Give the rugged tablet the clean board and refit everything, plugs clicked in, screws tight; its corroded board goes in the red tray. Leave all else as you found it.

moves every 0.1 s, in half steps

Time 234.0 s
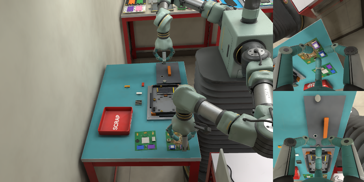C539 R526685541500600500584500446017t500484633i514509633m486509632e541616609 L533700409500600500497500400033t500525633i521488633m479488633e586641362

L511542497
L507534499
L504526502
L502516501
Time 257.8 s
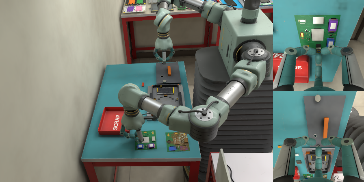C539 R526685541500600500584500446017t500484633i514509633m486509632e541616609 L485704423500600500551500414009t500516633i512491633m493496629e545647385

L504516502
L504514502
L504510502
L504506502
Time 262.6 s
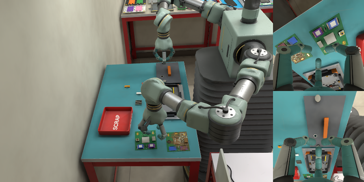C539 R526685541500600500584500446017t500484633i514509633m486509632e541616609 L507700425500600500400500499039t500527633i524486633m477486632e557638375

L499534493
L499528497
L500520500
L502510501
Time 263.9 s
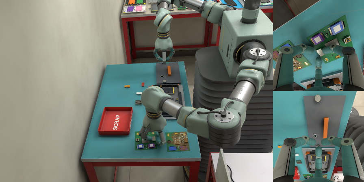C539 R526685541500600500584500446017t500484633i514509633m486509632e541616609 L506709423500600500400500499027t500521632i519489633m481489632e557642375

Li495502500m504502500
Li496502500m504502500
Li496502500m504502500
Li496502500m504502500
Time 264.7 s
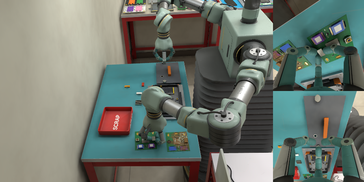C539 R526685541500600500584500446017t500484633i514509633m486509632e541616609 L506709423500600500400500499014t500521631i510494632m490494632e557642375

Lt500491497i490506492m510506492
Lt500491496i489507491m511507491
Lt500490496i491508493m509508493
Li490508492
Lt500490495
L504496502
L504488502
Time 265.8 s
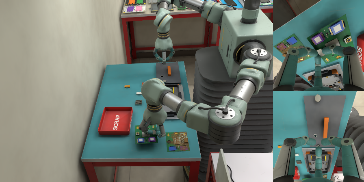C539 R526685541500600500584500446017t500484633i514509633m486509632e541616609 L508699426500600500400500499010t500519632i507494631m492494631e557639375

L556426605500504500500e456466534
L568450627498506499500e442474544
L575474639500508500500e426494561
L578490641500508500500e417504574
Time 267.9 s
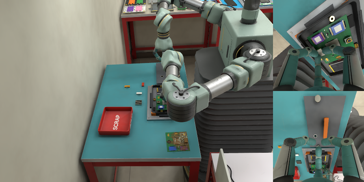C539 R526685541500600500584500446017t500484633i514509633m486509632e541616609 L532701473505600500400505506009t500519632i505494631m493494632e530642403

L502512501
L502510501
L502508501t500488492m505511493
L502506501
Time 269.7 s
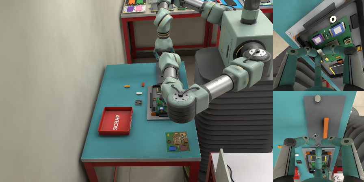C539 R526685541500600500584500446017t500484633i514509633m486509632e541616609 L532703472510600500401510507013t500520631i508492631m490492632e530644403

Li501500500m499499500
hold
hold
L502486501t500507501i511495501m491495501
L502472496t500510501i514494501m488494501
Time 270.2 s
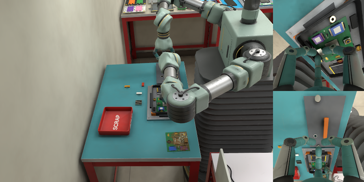C539 R526685541500600500584500446017t500484633i514509633m486509632e541616609 L532702473510600500401510507022t500522632i513490632m485489632e530644403

L506456474499500502500t500508501i513495501
L512450446498498504500m493498500
L520462404499496506500
L525478371501496507500
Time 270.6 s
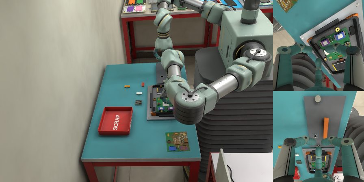C539 R526685541500600500584500446017t500484633i514509633m486509632e541616609 L534695462507600499400507505039t500528633i523486632m476486633e535638395

L530492349501496507500i501500500
L531496343501496507500
L532498346498496508500
L531498356498496508500
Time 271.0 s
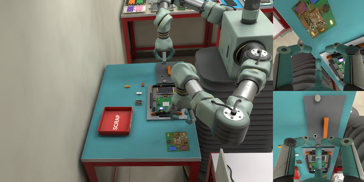C539 R526685541500600500584500446017t500484633i514509633m486509632e541616609 L538695439503600500400503503039t500528633i524486632m476486633e561637373

L524506382499496506500
L519512415
L510512454499498502500
hold
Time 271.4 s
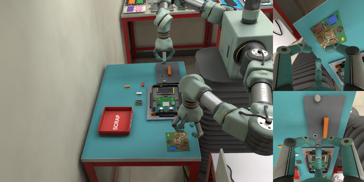C539 R526685541500600500584500446017t500484633i514509633m486509632e541616609 L541697421501600501400501501039t500528633i524486632m476486633e581639364

L502500496
hold
hold
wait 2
L499514497
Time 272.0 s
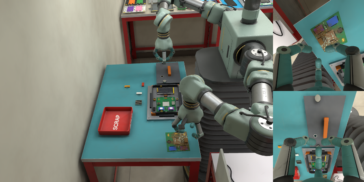C539 R526685541500600500584500446017t500484633i514509633m486509632e541616609 L541697421500600500400500501039t500528633i524486632m476486633e582639364

L495530493
L493540487
L493540487
L497532492
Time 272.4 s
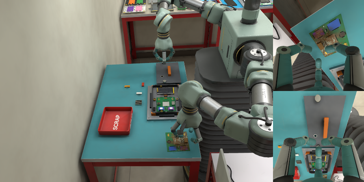C539 R526685541500600500584500446017t500484633i514509633m486509632e541616609 L540703419501600500400501501039t500528633i524486632m476486633e582640363

L499526497
L502518501
L501512503
hold
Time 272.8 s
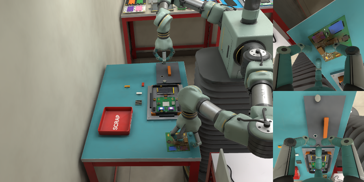C539 R526685541500600500584500446017t500484633i514509633m486509632e541616609 L539707419500600500400500501039t500528633i524486632m476486633e582641363

hold
hold
hold
L504504502t500495500i496502500m504502500
L504510502
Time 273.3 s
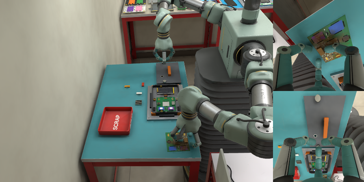C539 R526685541500600500584500446017t500484633i514509633m486509632e541616609 L539708419500600500400500501037t500527633i523487632m477487633e582642363

L502510501t500495500i496502500m504502500
Lt500497500i496503500m504503500
Li496503500m504503500
Lt500504501i496503500m504503500
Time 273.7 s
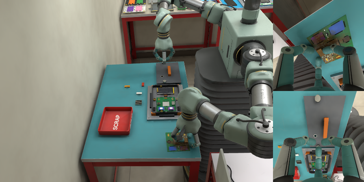C539 R526685541500600500584500446017t500484633i514509633m486509632e541616609 L539709419500600500400500501025t500521631i518490633m482490633e582642363

Li496503500m501500500
Li495503500m499500500
Li495503500
Li495503500
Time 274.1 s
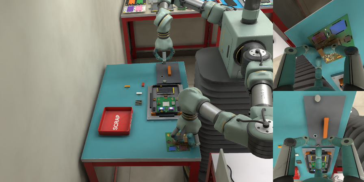C539 R526685541500600500584500446017t500484633i514509633m486509632e541616609 L540709419500600500400500501024t500523631i513492633m482490633e582642363

Li495503500
Lt500497500i496503496m506503497
Lt500493498i492505492m511506493
Lt500490496i488508489m514508491
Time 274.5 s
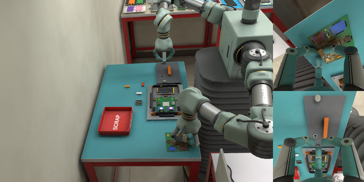C539 R526685541500600500584500446017t500484633i514509633m486509632e541616609 L539709419500600500400500501015t500521630i510491632m489494629e582642363

hold
L504498502t500491497i489511490m506504496
Li491511491m503505498
hold
L502494501
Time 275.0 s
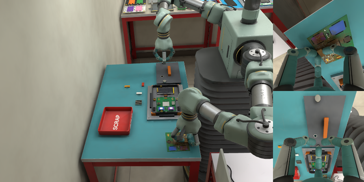C539 R526685541500600500584500446017t500484633i514509633m486509632e541616609 L539709419500600500400500501011t500520630i507491632m493494628e582642363

L502486501
L499466502
L495440506e488482501
L474422516e468476510
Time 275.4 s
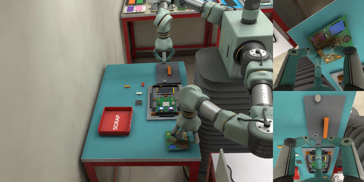C539 R526685541500600500584500446017t500484633i514509633m486509632e541616609 L539705419500600500400500501011t500520631i506492632m493494628e582641363

L442414531499502502500t500491496i492511490m503506497e431470525
L409426546500504500500e399470540
L386446556
L375468564500504500500
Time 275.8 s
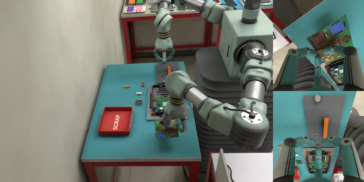C539 R526685541500600500584500446017t500484633i514509633m486509632e541616609 L526693425500600500400500503011t500520631i506492632m493494628e568636369

L370484566500504500500
L369492568499506502500i493512490m502507497
L369496568
L369498568499504502500
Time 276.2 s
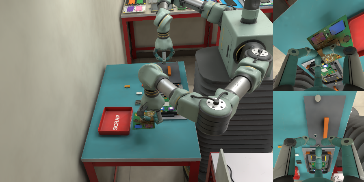C539 R526685541500600500584500446017t500484633i514509633m486509632e541616609 L503691436501600500400501505011t500520631i506492632m493494628e548634382

L367498567499504502500
L371506564499504502500
L376520563501506503500
L398540551
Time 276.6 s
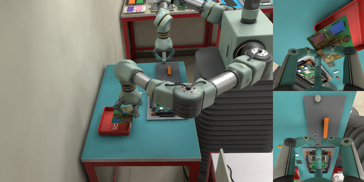C539 R526685541500600500584500446017t500484633i514509633m486509632e541616609 L480692447501600500400501508011t500520631i506492632m493494628e532633400

L431560534
L465566516t500490495m501508498
L488558505
L500542500499500502500
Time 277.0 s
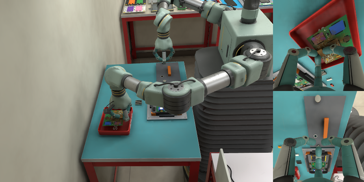C539 R526685541500600500584500446017t500484633i514509633m486509632e541616609 L471703452501600500400501509010t500520631i506492632m493494628e527639408

L502530501
L502522501
L502514501i494511491m500508498
L502510501
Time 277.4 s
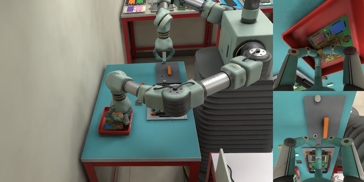C539 R526685541500600500584500446017t500484633i514509633m486509632e541616609 L471708452500600500400500509010t500520631i506492632m493494628e527642409

L503506499
L503504499
hold
hold
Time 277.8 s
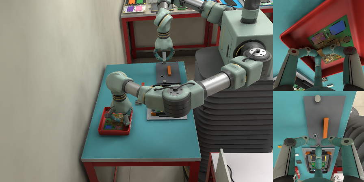C539 R526685541500600500584500446017t500484633i514509633m486509632e541616609 L471708452500600500400500509011t500520630i507492633m493494629e527643409

Lt500495498i497505496m501503499
L503498499t500500499i500500501m501500500
Lt500502500i501499500m499499500
L503496499t500503500i503499500m497499500
L503494499
L502490501i502499500
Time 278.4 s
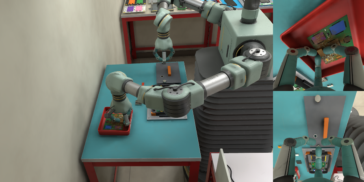C539 R526685541500600500584500446017t500484633i514509633m486509632e541616609 L471708452500600500400500509015t500523630i509491633m490493629e527642409

Lt500501501i501499500
hold
Lt500499501i504499500m497498501
Lt500496501i507499500m496498502
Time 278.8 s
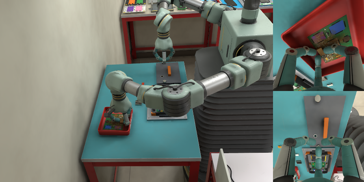C539 R526685541500600500584500446017t500484633i514509633m486509632e541616609 L471707452500600500400500509017t500523631i510490633m489493629e527642409

Lt500496501m495498503
Lt500497501i504500500
hold
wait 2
L503486499t500507500i507496500m493496500
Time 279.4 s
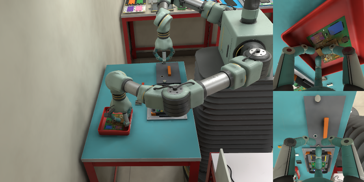C539 R526685541500600500584500446017t500484633i514509633m486509632e541616609 L471707452500600500400500509021t500519632i516490633m485491632e527642409

L504470502t500512501i510495500m489494500
L511446517500500504500t500510501
L520432540501498507500t500505500
L539438578500498513500
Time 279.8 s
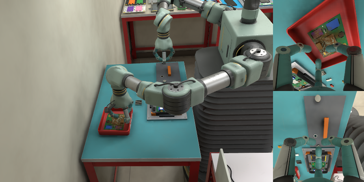C539 R526685541500600500584500446017t500484633i514509633m486509632e541616609 L472701454498600500400498509043t500530633i525485633m475485632e527638408

L553458612502496519500
L563478636503496521500
L565490636503496521500
L556494619502498519500
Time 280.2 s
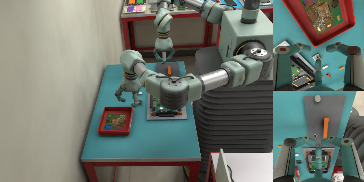C539 R526685541500600500584500446017t500484633i514509633m486509632e541616609 L481695475487599500401487507045t500530633i526485633m474485632e524637414

L544496590502498514500
L526496554
hold
hold
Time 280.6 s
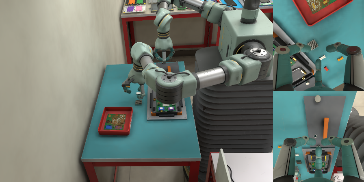C539 R526685541500600500584500446017t500484633i514509633m486509632e541616609 L486695487480598501402480506045t500530633i526485633m474485632e522637420

L503498499
hold
hold
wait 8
L499514493
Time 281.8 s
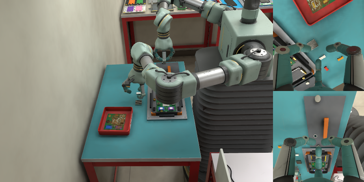C539 R526685541500600500584500446017t500484633i514509633m486509632e541616609 L486695487481598501402481506045t500530633i526485633m474485632e522637420

L497530489
L496544487
L496546487
L497542489
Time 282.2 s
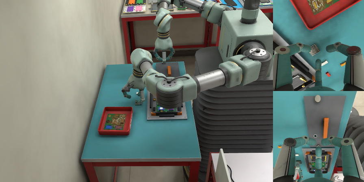C539 R526685541500600500584500446017t500484633i514509633m486509632e541616609 L485703484481598501402481506045t500530633i526485633m474485632e522641419

L500536496
L501526498
L502516501
L502508501
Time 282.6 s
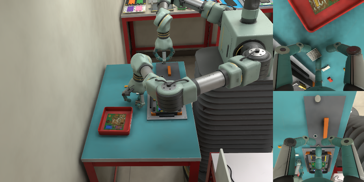C539 R526685541500600500584500446017t500484633i514509633m486509632e541616609 L485707484481598501402481506045t500530633i526485633m474485632e522645418

hold
hold
hold
Lt500498500i496502500m503502501
Lt500497500i495503500m504502501
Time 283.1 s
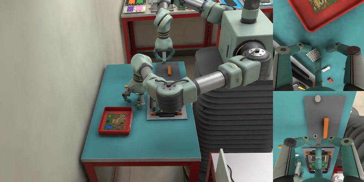C539 R526685541500600500584500446017t500484633i514509633m486509632e541616609 L485708484481598501402481506043t500530633i525485633m474485632e522645418

Lt500496500m504502500
Lt500499500i499501499m501501499
Lt500497499i497502498m503502498
Lt500497498i495502497m504503497
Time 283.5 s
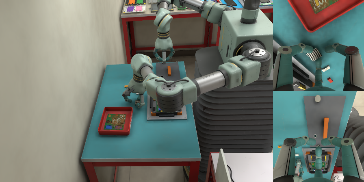C539 R526685541500600500584500446017t500484633i514509633m486509632e541616609 L485708484481598501402481506035t500526632i522488632m477487632e522645418

hold
Lt500497499i494502498m506502498
Li494502497m507502497
Lt500498500i493502497
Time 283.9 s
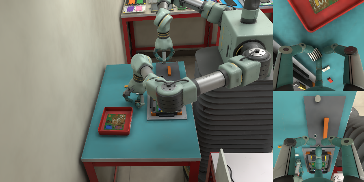C539 R526685541500600500584500446017t500484633i514509633m486509632e541616609 L485708484481598501402481506032t500523631i522490632m477489632e522645418

Li493502497m507502497
hold
hold
hold
L503488499
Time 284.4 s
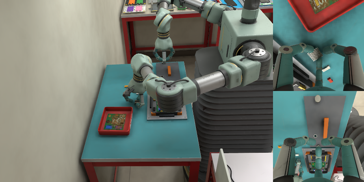C539 R526685541500600500584500446017t500484633i514509633m486509632e541616609 L485708484481598501402481506031t500522631i522490632m477489632e522645418

L504476497
L513450496
L532430490
L574426479
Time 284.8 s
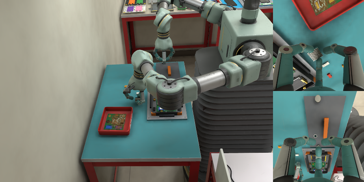C539 R526685541500600500584500446017t500484633i514509633m486509632e541616609 L486703484480598501402480506031t500522631i522490632m477489632e523641417

L614438466
L643462456
L647484454
L620512463500502500500
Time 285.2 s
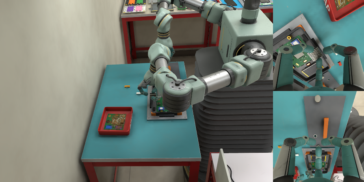C539 R526685541500600500584500446017t500484633i514509633m486509632e541616609 L507693477480598501402480506031t500522631i522490632m477489632e528636407

L585530474
L547528488
L521516495
L507504499
